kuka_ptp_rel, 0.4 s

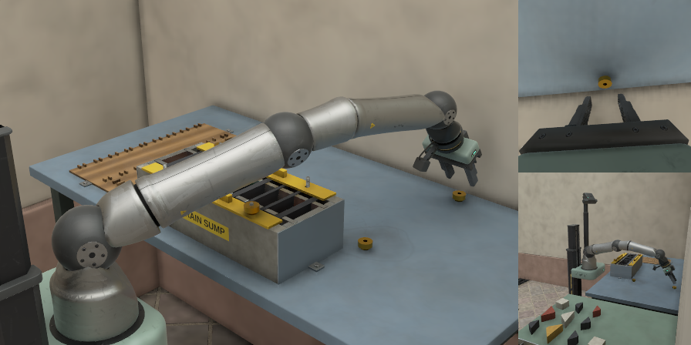R joints 25 67 26 35 -16 50 -14, 849 -219 56, 54 0 -84, 0 100 0, 48. Torso joints 397. Base. Camera -528 -1011 777, 63 65 -42, 72 -70 -2

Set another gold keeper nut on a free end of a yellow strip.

PTP_REL {A1 -0.05, A2 0.38, A3 -0.09, A4 0.04, A5 0.00, A6 -0.40, A7 -0.03}
